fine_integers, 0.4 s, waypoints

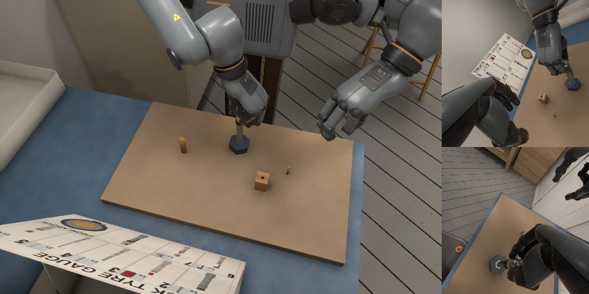R 360 60 155, -7 -30 -95, 21 93 -31, 14, tips 13 31 123, 25 62 124, 6 61 124, -14 43 57. L 407 266 236, 3 -3 -100, -74 68 -5, 44, tips 17 -16 124, 26 -77 125, 6 -77 125, -13 -40 67. Camera 851 171 726, -55 -18 -81, -28 96 -3
35970,6041,15456,-3381,-30430,4861,1439,1313,3055,12321,2489,6221,12450,560,6067,12443,-1354,4270,5658,40671,26560,23563,-12554,28586,-692,4446,1663,-1649,12377,2632,-7747,12495,560,-7743,12513,-1309,-4006,6667

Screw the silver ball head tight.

35968,6034,16056,-1621,-30713,5009,2177,1280,2552,12340,2502,6713,12469,560,6611,12453,-1351,4139,5712,40575,26620,23546,-12379,28631,-745,4456,1672,-1631,12378,2647,-7748,12493,560,-7746,12509,-1320,-4012,6590
